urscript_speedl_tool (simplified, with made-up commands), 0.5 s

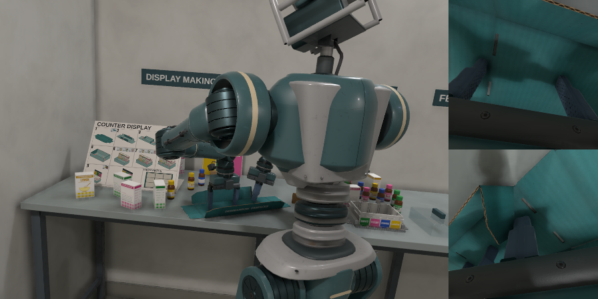R 158 461 1215, -22 97 -10, 97 21 -9, 0. L 27 468 1135, 0 100 -1, 89 0 46, 97. Base. Camera 482, 2 21 98, 100 -7 0

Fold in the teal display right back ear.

right: speedl(in_tool([0.005, 0.054, -0.053, -0.21, 0.11, 0.00]), a=5)
right: rq_move(254)
left: speedl(in_tool([0.000, 0.000, 0.000, 0.00, 0.00, 0.00]), a=5)
left: rq_move(28)
set_base([0.000, 0.000, 0.000])
